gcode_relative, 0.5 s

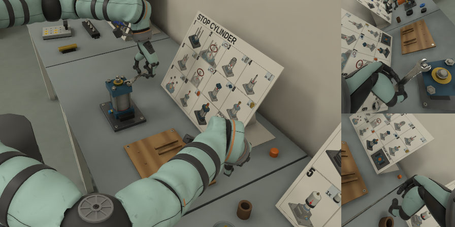R 584 -343 108, 0 0 -100, 94 34 0, 6, tips 15 26 91, 15 53 92, 6 36 62. L 549 111 122, -31 20 -93, -51 79 34, 3, tips 16 -26 91, 16 -46 91, 5 -38 53. Camera 221 -711 687, 36 68 -64, 88 -47 0

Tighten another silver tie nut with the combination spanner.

T1 G91 G1 X0.0 Y0.0 Z0.0 A0.0 B0.0 C0.0 S6.2
T2 G91 G1 X1.7 Y1.2 Z1.2 A6.8 B1.9 C-0.6 S0.0
T2 M100 (thumb) -1.0 -0.7 -0.2
